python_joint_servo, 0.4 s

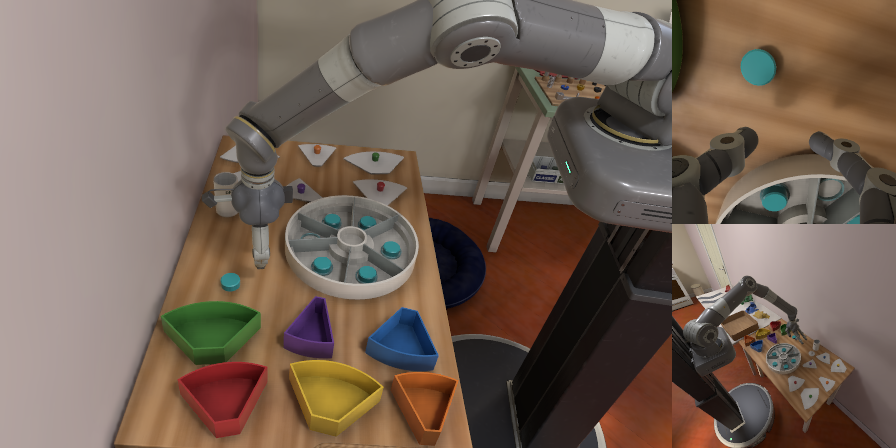R joints -31 72 -36 79 34 51 38, 685 74 79, 1 -4 -100, 30 -95 4, 49, tips 0 -37 176, 30 124 157, 0 35 179, -30 124 157. Torso joints 916. Camera 493 829 812, 4 -76 -65, -99 -13 9
arm.servo_j([-0.538, 1.251, -0.623, 1.388, 0.597, 0.898, 0.668])
arm.gripper.move(0.049)
arm.move_thumb(0.000, -0.037, 0.176)
arm.move_index(0.030, 0.124, 0.157)
arm.move_middle(0.000, 0.035, 0.179)
arm.move_ring(-0.030, 0.124, 0.157)
torso.move(0.916)

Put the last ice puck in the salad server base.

arm.servo_j([-0.526, 1.353, -0.633, 1.125, 0.501, 1.034, 0.701])
arm.move_index(0.030, 0.124, 0.158)
arm.move_middle(0.000, 0.035, 0.178)
arm.move_ring(-0.030, 0.124, 0.158)
